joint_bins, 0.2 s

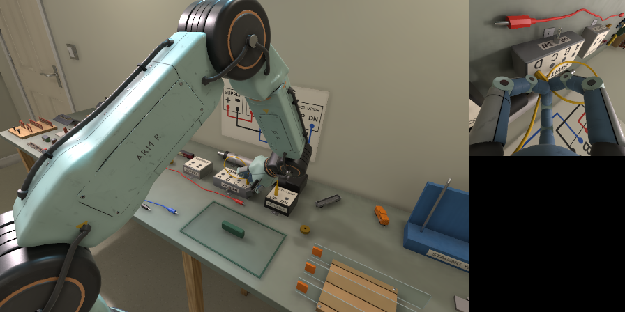R joints 16 39 102 72 52 -136, 551 26 925, 33 67 -67, 32 59 74, 0, tips 0 -4 129, 8 6 133, -9 5 133. Torso joints 284. Base. Camera -55 -287 1391, 74 45 -49, 53 -85 2

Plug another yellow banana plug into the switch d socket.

128 130 127 129 127 127 2 128 128 128 128 128 128 128 128 128 128 128 128 128
